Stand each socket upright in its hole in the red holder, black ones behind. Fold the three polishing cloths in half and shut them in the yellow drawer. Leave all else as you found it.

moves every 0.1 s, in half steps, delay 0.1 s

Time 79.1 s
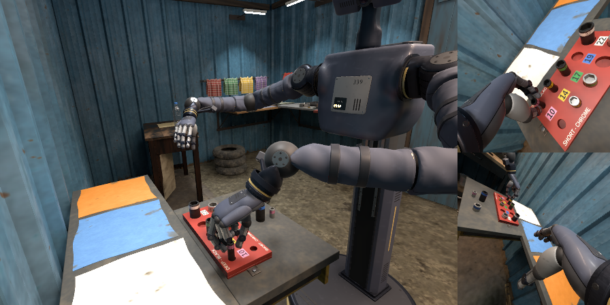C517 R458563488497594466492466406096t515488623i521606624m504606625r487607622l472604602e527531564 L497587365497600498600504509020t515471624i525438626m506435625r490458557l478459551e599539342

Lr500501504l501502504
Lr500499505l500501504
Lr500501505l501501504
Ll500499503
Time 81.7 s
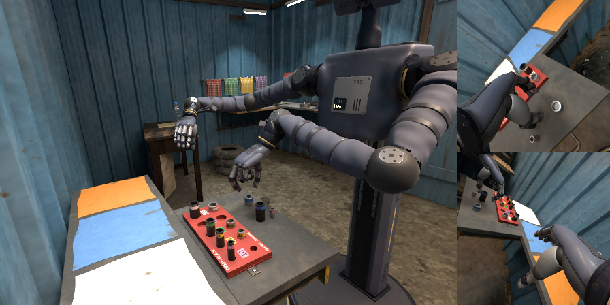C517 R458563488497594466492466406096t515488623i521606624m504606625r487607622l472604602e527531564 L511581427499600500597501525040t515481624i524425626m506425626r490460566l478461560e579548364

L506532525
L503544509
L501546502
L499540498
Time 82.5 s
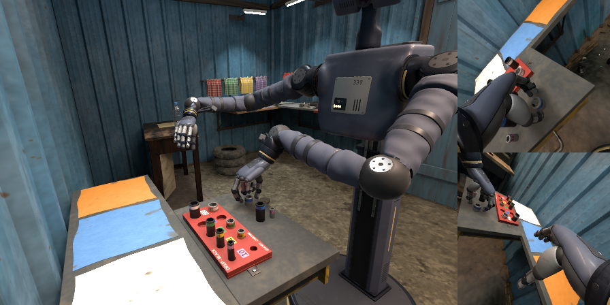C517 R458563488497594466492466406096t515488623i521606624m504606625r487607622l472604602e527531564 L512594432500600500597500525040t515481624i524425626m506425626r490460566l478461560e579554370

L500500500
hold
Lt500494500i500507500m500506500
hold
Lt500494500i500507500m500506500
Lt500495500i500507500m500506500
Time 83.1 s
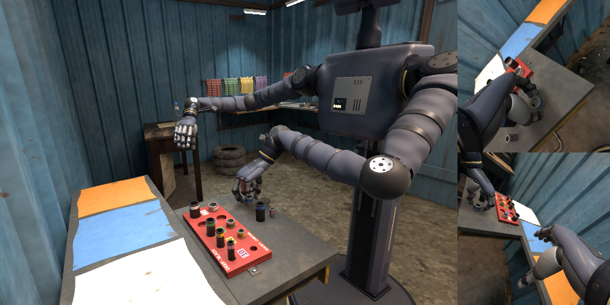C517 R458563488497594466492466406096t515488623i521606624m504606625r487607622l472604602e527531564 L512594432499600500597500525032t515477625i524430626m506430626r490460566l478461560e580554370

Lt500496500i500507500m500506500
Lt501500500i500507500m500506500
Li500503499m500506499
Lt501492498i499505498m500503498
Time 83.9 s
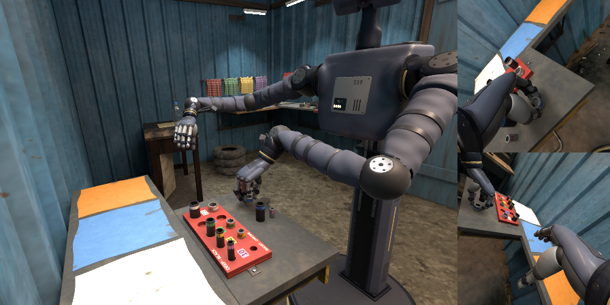C517 R458563488497594466492466406096t515488623i521606624m504606625r487607622l472604602e527531564 L512594432499600500597500525020t515472624i524438626m506437625r490460564l479461558e580554370

Lm500509496r500500497
Lr500500497l500500498
Lr500500497l500500498
L500494500
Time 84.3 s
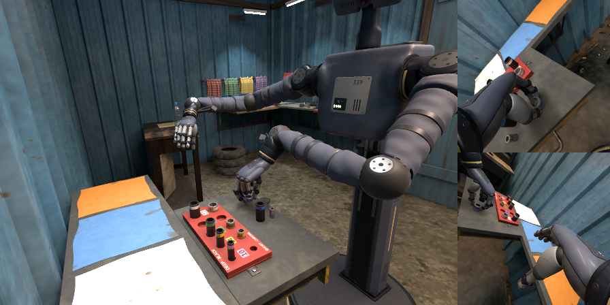C517 R458563488497594466492466406096t515488623i521606624m504606625r487607622l472604602e527531564 L512594432499600500597500525020t514472624i524438626m506436625r490460560l479461555e580554370

L500488500r500499498l500499498
L500476500
L502462499e486480496
L495456491r499499499l500499499
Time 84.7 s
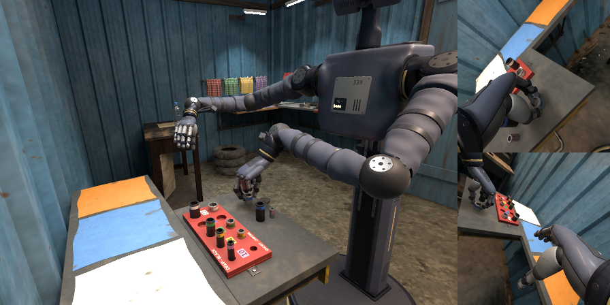C517 R458563488497594466492466406096t515488623i521606624m504606625r487607622l472604602e527531564 L512591432499600500597500525020t514472624i524438626m506437625r491459558l479460553e579553370

L480462477
L466476461499498498500
L455490448m500508497r500499499l500499499
L448496439
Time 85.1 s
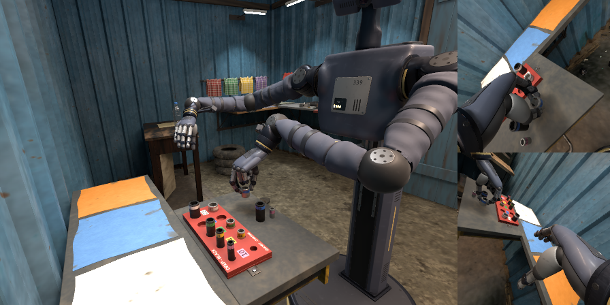C517 R458563488497594466492466406096t515488623i521606624m504606625r487607622l472604602e527531564 L508584428500600500597500526020t514472624i524438626m506437625r490459557l478459552e577548368

L445498436
L446500440e499478484
L450500445
L461504454
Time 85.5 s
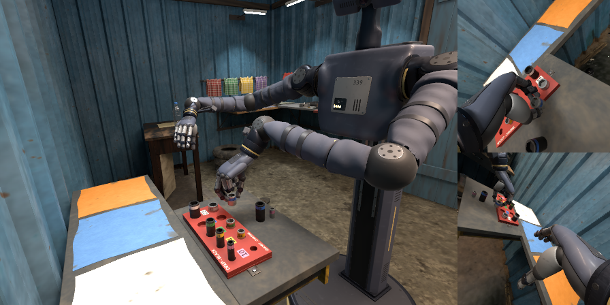C517 R458563488497594466492466406096t515488623i521606624m504606625r487607622l472604602e527531564 L497584415501600500597499526020t514472624i524438626m506436625r490458556l478458551e577545364

L474514467
L485520480
L493520492
L500516500
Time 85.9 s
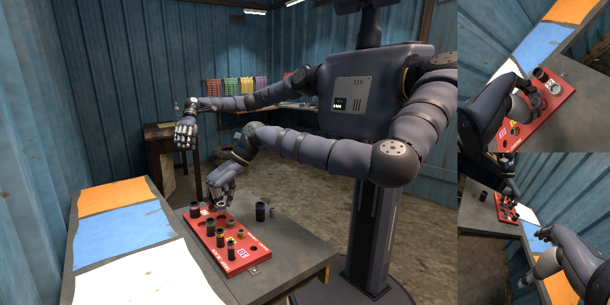C517 R458563488497594466492466406096t515488623i521606624m504606625r487607622l472604602e527531564 L490586408500600500597500526020t514472624i524438626m506436625r490458556l478458551e577544363

hold
hold
hold
L499500498
L499502498
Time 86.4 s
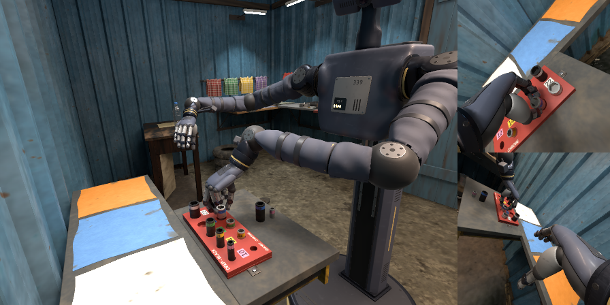C517 R458563488497594466492466406096t515488623i521606624m504606625r487607622l472604602e527531564 L490588408500600500597500526020t514472624i524438626m506436625r490458556l478458551e577545364

L500506500
L500510500
L500510500
L500510500
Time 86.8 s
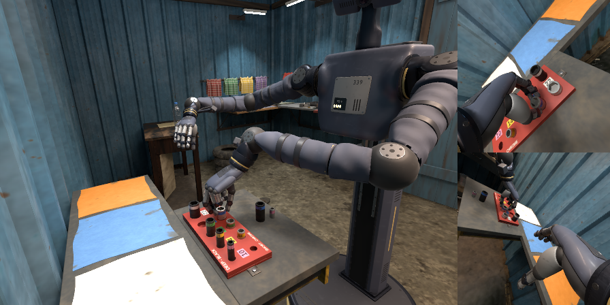C517 R458563488497594466492466406096t515488623i521606624m504606625r487607622l472604602e527531564 L490590407500600500596500526020t514472624i524438626m506436625r490458556l478458551e578545364

L501508502
L501506502
hold
hold
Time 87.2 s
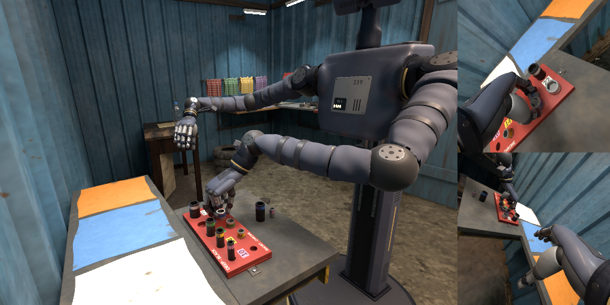C517 R458563488497594466492466406096t515488623i521606624m504606625r487607622l472604602e527531564 L490592408500600500597500526020t514472624i524438626m506436625r490458556l478458551e578546364

hold
L502500499t502491498i499505499m500504499
Lt501500500i500501500m500501500
Lt500502500i500499500m500499500
Lt499503500i500497500m500497500
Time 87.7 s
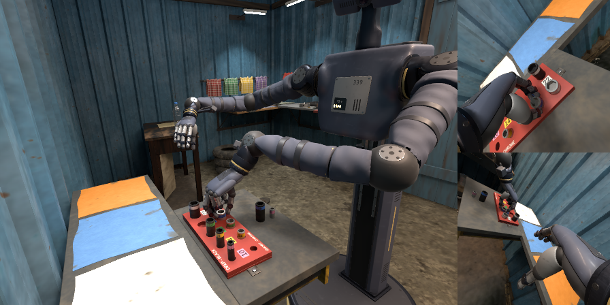C517 R458563488497594466492466406096t515488623i521606624m504606625r487607622l472604602e527531564 L490592408500600500597500526021t515473624i524437626m506436626r490458556l478458551e578546364

Lt499503500i500496500m500496500
Lt500506500i500490500m500492500r500501502l500501501
Lt500504500r500503503l501502505
Lt501502500i499495499m500496499r500501506l500501503
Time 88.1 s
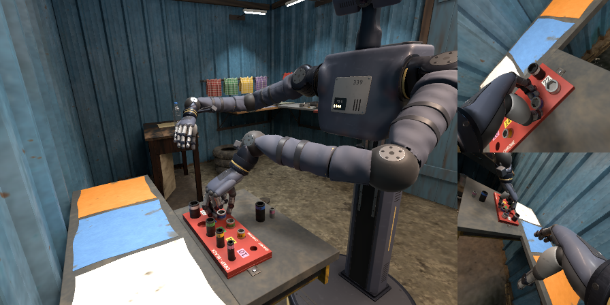C517 R458563488497594466492466406096t515488623i521606624m504606625r487607622l472604602e527531564 L490592408500600500597500526030t514477624i524432626m506431626r490458557l478458551e578546364

Lr500501504l501501505
Lr500500503l500501504
Lr500500502
Lr500500502l500501502
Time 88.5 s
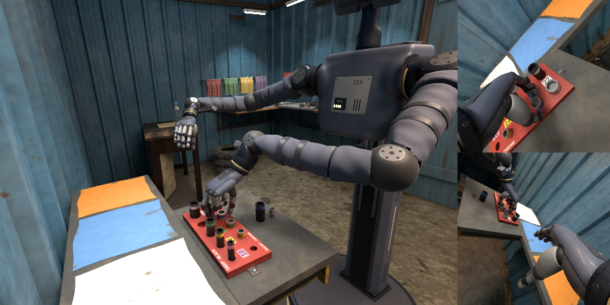C517 R458563488497594466492466406096t515488623i521606624m504606625r487607622l472604602e527531564 L490592408500600500597500526037t515479624i523428625m506428625r490460562l479460557e578546364

Lr500500502
Lr500500502l501500501
Lr500500502
L500496500
L500488500
L500474500
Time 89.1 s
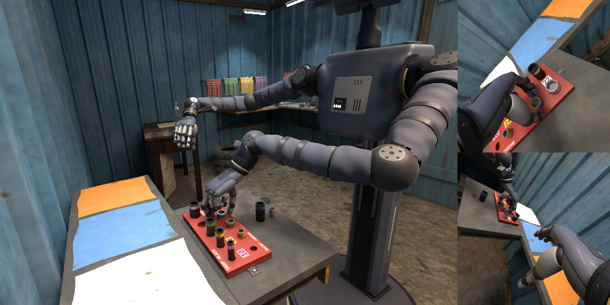C517 R458563488497594466492466406096t515488623i521606624m504606625r487607622l472604602e527531564 L490592408500600500596500526037t515479624i523428625m506427625r490460566l479461559e578546364

L500458500
L508452499t500502500i500498500m500498500
L523454499500502500500e503478478
L547468501500504500500
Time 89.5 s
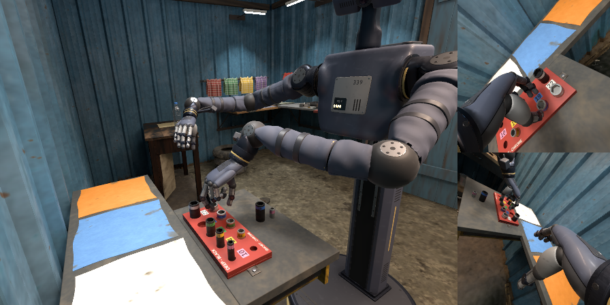C517 R458563488497594466492466406096t515488623i521606624m504606625r487607622l472604602e527531564 L490584408500600500596500526037t515479624i523427625m506427625r490460566l479461559e577544363

L571484504500508500500
L588496504499508498500
L592500503499508498500
L581506502500508500500
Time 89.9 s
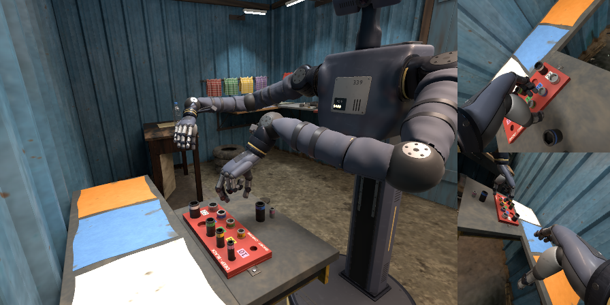C517 R458563488497594466492466406096t515488623i521606624m504606625r487607622l472604602e527531564 L504580408500600500598500522040t515481624i523426625m506426625r490460566l479461559e584543355

L564514502500508500500
L543524502
L522536501e517510494
L507538502
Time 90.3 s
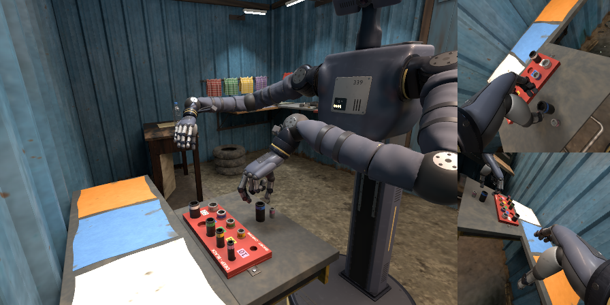C517 R458563488497594466492466406096t515488623i521606624m504606625r487607622l472604602e527531564 L518582408499600499599501517040t515481624i523426625m506426625r490460566l479461559e593547350

L500528500
L500516500
hold
hold
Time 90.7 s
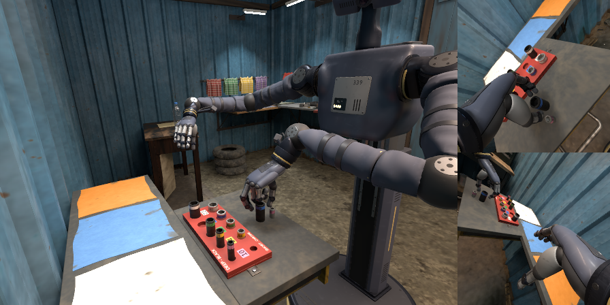C517 R458563488497594466492466406096t515488623i521606624m504606625r487607622l472604602e527531564 L519588409500600500599500517040t515481624i523426625m506426625r490460566l479461559e594548350

L500500500
hold
Lt500494500i500505500m500504500
hold
Li500505500m500504500
Lt500495500i500505500m500504500
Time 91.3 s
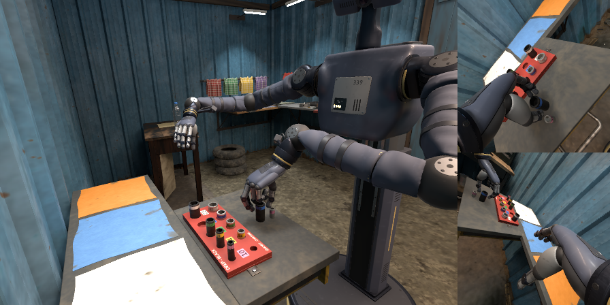C517 R458563488497594466492466406096t515488623i521606624m504606625r487607622l472604602e527531564 L519589409500600500599500517033t515477624i523429625m506428625r490460566l479461559e594549350

Lt500496500i500505500m500504500
Lt500496500i500505500m500504500
Lt500501500i500505500m500504500
Lt500501500i500501500m500504501
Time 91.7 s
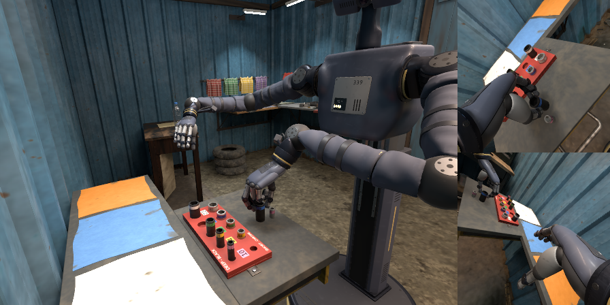C517 R458563488497594466492466406096t515488623i521606624m504606625r487607622l472604602e527531564 L519589409500600500599500517024t515473625i524434625m506433625r490460566l479461559e594549350

Lm500504501
Li500499500m500505500
Lt500492498i500504499m500502498
Lt501487497i499507498m500504497r500500497l500500497
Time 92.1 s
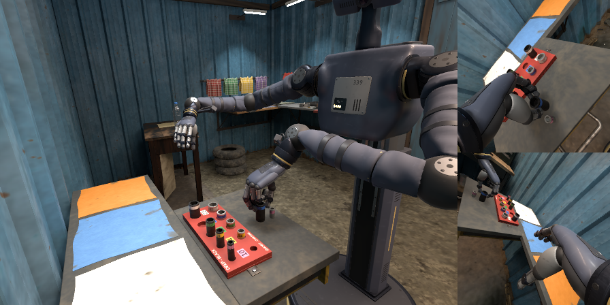C517 R458563488497594466492466406096t515488623i521606624m504606625r487607622l472604602e527531564 L519588409500600500599500517024t515475625i524435626m506436626r490460566l479461559e594549350

Lt501485496i499507498
Lt501487497m499506498r500500497l501500497
Lt501488497r500500497l501499498
Lr500500497l501499498
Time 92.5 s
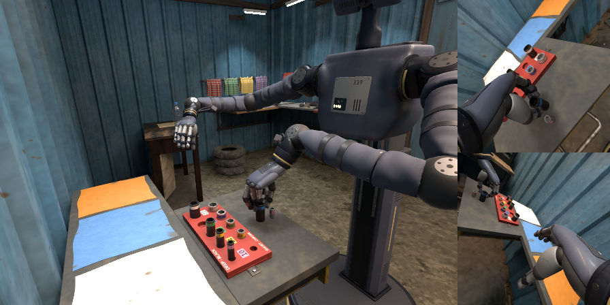C517 R458563488497594466492466406096t515488623i521606624m504606625r487607622l472604602e527531564 L519589409500600500599500517021t515472624i524437625m506436625r490460563l479461557e594549350

Ll500500498
L500496500r500500497l500500498
L500488500
L500476500r500499497l500499498
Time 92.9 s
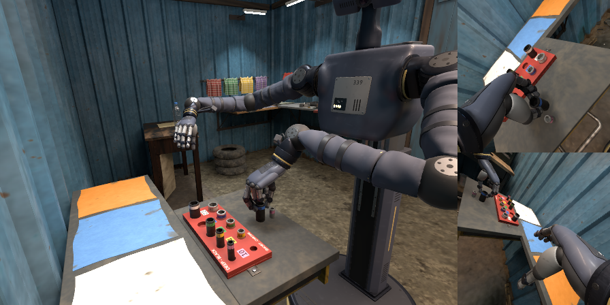C517 R458563488497594466492466406096t515488623i521606624m504606625r487607622l472604602e527531564 L519588409500600500599500517021t515472624i524437625m506436625r490460560l479460554e594549350

L500462500
L500452500
L497448499t501487496i499507498m500506497r499499499l500499499
L482458496t501485496i499508498m500507497l500499499
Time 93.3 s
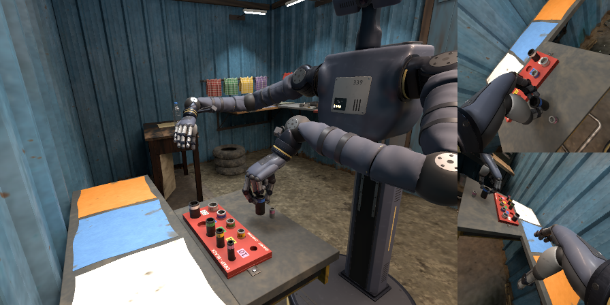C517 R458563488497594466492466406096t515488623i521606624m504606625r487607622l472604602e527531564 L519581409500600500599500517021t515472624i524437625m506436625r491460557l479459552e593546350

L461472492t501483495i499509497r499498499
L441486488m500508497e470478512
L427494484
L423498484
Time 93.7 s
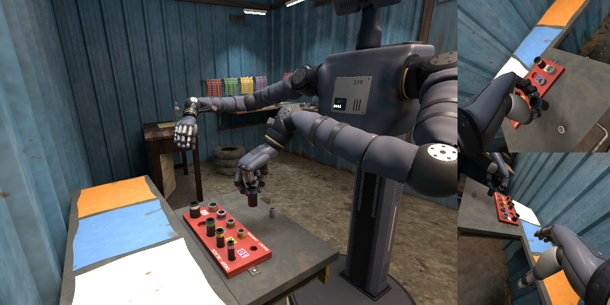C517 R458563488497594466492466406096t515488623i521606624m504606625r487607622l472604602e527531564 L511575407500600500599500517020t515472624i524437625m506437625r490458556l478458551e588542351

L422498482502500499500
L422498482
L420498483
L425500483
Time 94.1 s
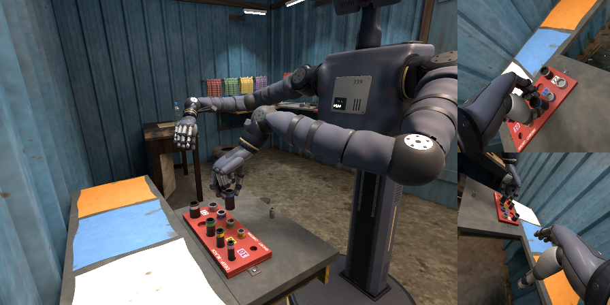C517 R458563488497594466492466406096t515488623i521606624m504606625r487607622l472604602e527531564 L494575403501600500599499517020t515472624i524437625m506437625r490458556l478458551e580539356

L432500485
L443504488
L461514492e481492519
L480524496
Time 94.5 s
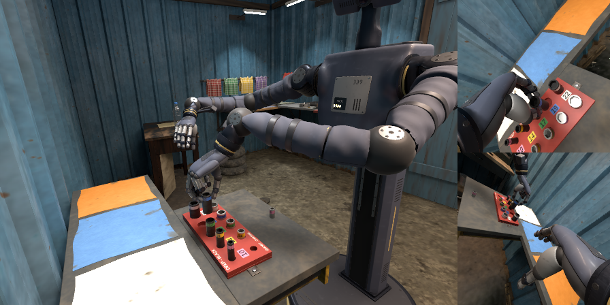C517 R458563488497594466492466406096t515488623i521606624m504606625r487607622l472604602e527531564 L480575400501600500599499517020t515472624i524437625m506437625r490458556l478458551e573536363

L492530496
L499530498
L500522500
L501514502
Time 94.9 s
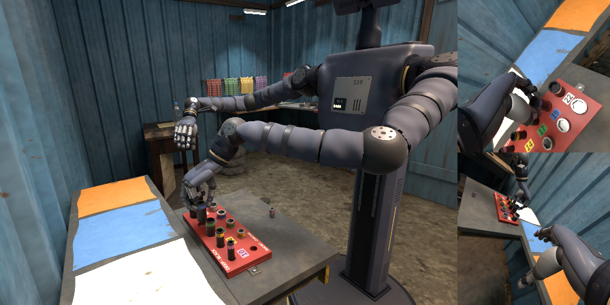C517 R458563488497594466492466406096t515488623i521606624m504606625r487607622l472604602e527531564 L477581400501600500599499517020t515472624i524437625m506437625r490458556l478458551e572537365

hold
hold
hold
hold
hold
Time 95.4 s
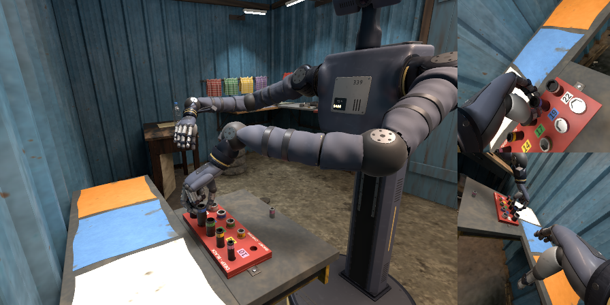C517 R458563488497594466492466406096t515488623i521606624m504606625r487607622l472604602e527531564 L477583400501600500599499517020t515472624i524437625m506437625r490458556l478458551e572538366

L501498497
hold
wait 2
L499500503
L499502503
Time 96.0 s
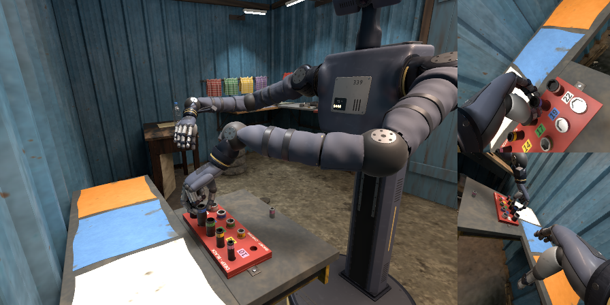C517 R458563488497594466492466406096t515488623i521606624m504606625r487607622l472604602e527531564 L477583400501600500599499517020t515472624i524437625m506437625r490458556l478458551e572538365

L499506503
L500508500
L500510500
L502510499
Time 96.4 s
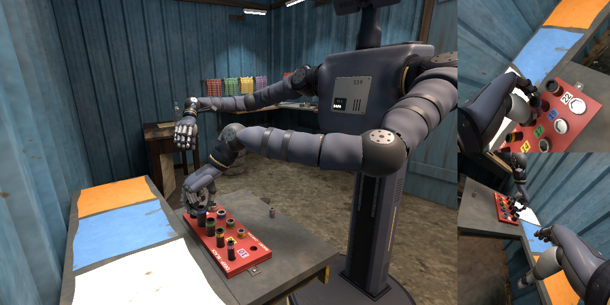C517 R458563488497594466492466406096t515488623i521606624m504606625r487607622l472604602e527531564 L477585400501600500599499517020t515472624i524437625m506437625r490458556l478458551e572539366

L503508501
L502506499
hold
L500500500t503483496
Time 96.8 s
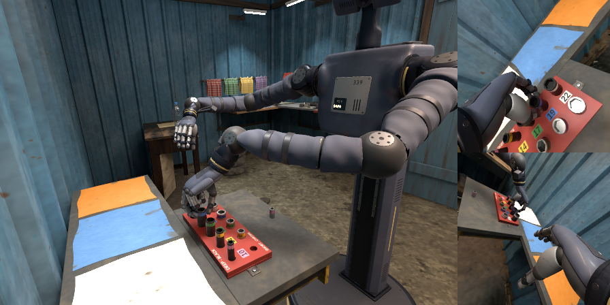C517 R458563488497594466492466406096t515488623i521606624m504606625r487607622l472604602e527531564 L477586400501600500599499517020t515472624i524437625m506437625r490458556l478458551e573540366

hold
hold
L500500500t501492498i499505499m500504499
Lt499500500i500501500m500499500
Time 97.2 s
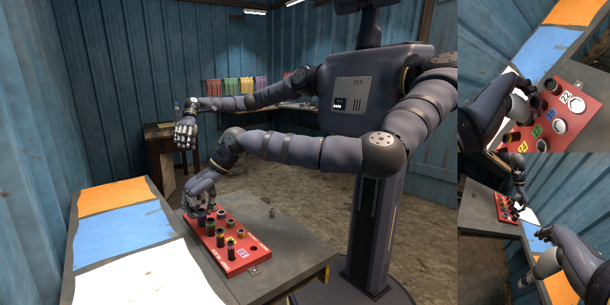C517 R458563488497594466492466406096t515488623i521606624m504606625r487607622l472604602e527531564 L477587400501600500599499517020t516472625i524437625m506437625r490458556l478458551e573540366

Lt499502500i500499500m500498500
Lt499502500i500497500m500497500
Lt500503500i500496500m500496500
Lt500505500i500493500m500493500r500501502l500501501
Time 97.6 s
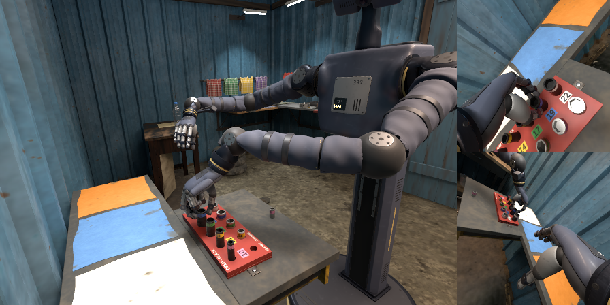C517 R458563488497594466492466406096t515488623i521606624m504606625r487607622l472604602e527531564 L477587400501600500599499517025t515474625i524435625m506435625r490458556l478458551e573540366

Li500494500r501503503l500500503
Lr500501506l501502505
Lr500501504l500501503
Lr500500503l501502504
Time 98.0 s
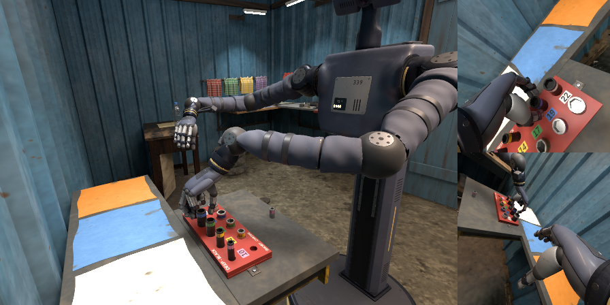C517 R458563488497594466492466406096t515488623i521606624m504606625r487607622l472604602e527531564 L477587400500600500599499517036t515479625i524429625m506428625r490460559l478459554e573540366

Lr500500502
Lr500500502l501501503
Lr500500502
Lr500500502
Lr500500502l500500501
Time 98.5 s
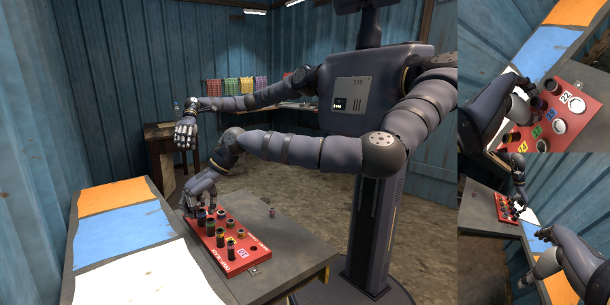C517 R458563488497594466492466406096t515488623i521606624m504606625r487607622l472604602e527531564 L477587400500600500599499517037t515479625i524428625m506428625r490460564l479461559e573540366

L502494499
L502486499
L502472499
L503456501
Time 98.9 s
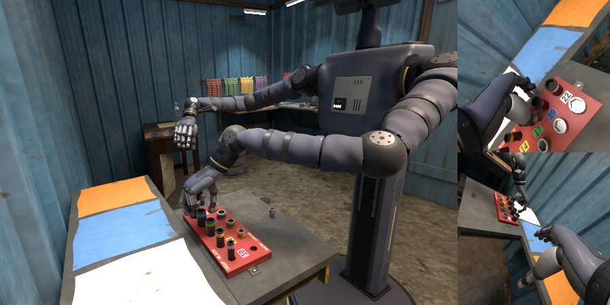C517 R458563488497594466492466406096t515488623i521606624m504606625r487607622l472604602e527531564 L477585400500600500599499517037t515479625i524428625m506428625r490460566l479461560e573539366

L516456505500502500500t500497499i499501500m500501500
L542470511500508500500t501491498i499504499m500503499r500500499l500500499
L568490515500514500500t500497500i500501500m500501500r500500501l501500500e538506456
L588504517500518500500t501493499i500503499m500503499r500500499l500500499e549512450
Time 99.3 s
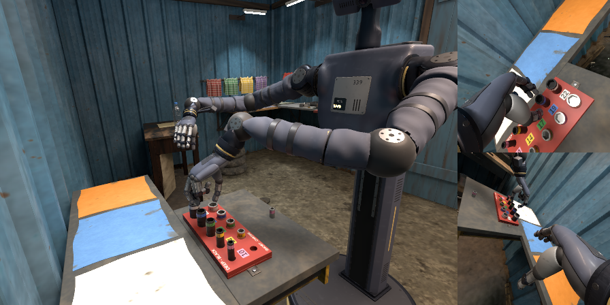C517 R458563488497594466492466406096t515488623i521606624m504606625r487607622l472604602e527531564 L483577402500600500599500513030t515474624i523430625m506429625r490460565l479461559e574538362

L597512520500520500500t500501501i500501501m500502501r500500501l500500501e556518452
L601514523500520500500t500497500i500502500m500502500r500499500l500499500e557520456
L601514525499520498500t499503501i500500501r500500501l500500501
L601514525501520497500
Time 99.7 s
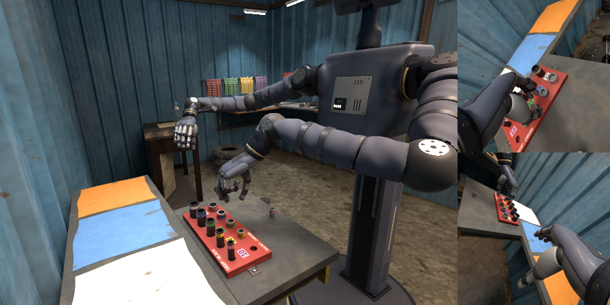C517 R458563488497594466492466406096t515488623i521606624m504606625r487607622l472604602e527531564 L503579406499600500600501499026t515472624i524432625m506431625r490460566l479461560e586541352

L596512522502518499500
L589514521500518500500t500501500
L573520516499516498500
L550528511499510498500
